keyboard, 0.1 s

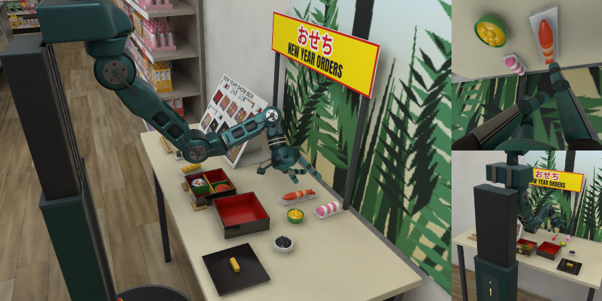R 249 703 1024, 59 80 -3, 39 -26 89, 77, tips 0 35 135, 47 27 163, -44 25 164. Base. Camera 810, -1 49 87, 100 2 0

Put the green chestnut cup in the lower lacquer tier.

> a3 f4 s9 k2 q4 j5
